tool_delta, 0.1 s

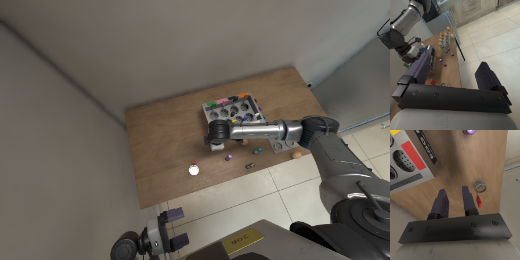R 88 714 191, 0 100 0, 12 0 -99, 30. L -42 590 -123, 94 18 28, 15 54 -83, 94. Base. Camera 901, 0 94 34, 100 0 0

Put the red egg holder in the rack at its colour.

R452530510500500506500 L500500500
